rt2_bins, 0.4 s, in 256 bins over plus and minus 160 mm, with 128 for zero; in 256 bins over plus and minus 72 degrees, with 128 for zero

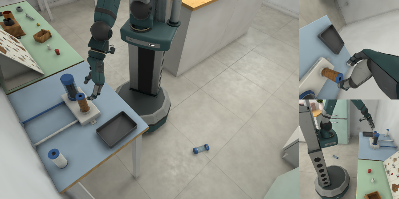R 607 -26 980, 28 -51 -81, 72 67 -17, 66, tips 15 8 125, 21 88 126, 4 89 125. Base. Camera 1016 343 1566, -60 -15 -78, -32 95 6

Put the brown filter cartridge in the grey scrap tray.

0 131 123 126 142 121 112 68 128 128 128 128 129 128 128 128 128 128 128 128
